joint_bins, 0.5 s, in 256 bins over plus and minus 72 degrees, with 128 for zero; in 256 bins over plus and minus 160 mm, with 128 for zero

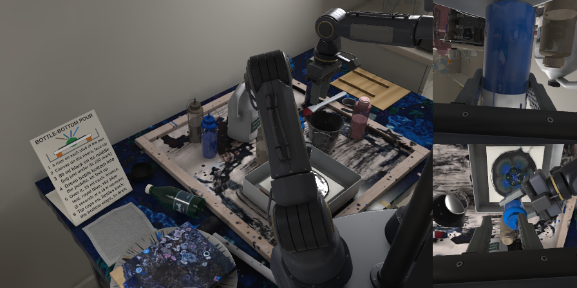R joints -29 33 3 79 -19 80 7, 466 -28 1149, 0 0 -100, -51 86 0, 36. L joints -17 54 -6 128 -9 -66 -15, 507 11 974, 83 -45 -31, 48 88 0, 56. Torso joints 580. Base. Camera -463 538 1854, 74 -21 -64, -27 -96 0

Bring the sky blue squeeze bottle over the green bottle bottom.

129 129 128 132 127 122 129 82 121 130 133 131 131 127 125 117 128 128 128 128
